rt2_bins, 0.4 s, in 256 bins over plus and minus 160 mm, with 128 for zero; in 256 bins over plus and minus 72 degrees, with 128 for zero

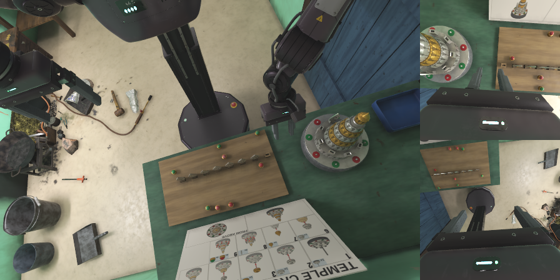R 363 -199 457, 0 0 -100, 0 -100 0, 110. L 448 261 139, 40 2 -91, -1 -100 -2, 35. Base. Camera 640 101 778, -35 -10 -93, 23 95 -19

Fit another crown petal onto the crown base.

0 128 127 128 128 128 128 0 144 66 98 127 128 129 173 128 128 128
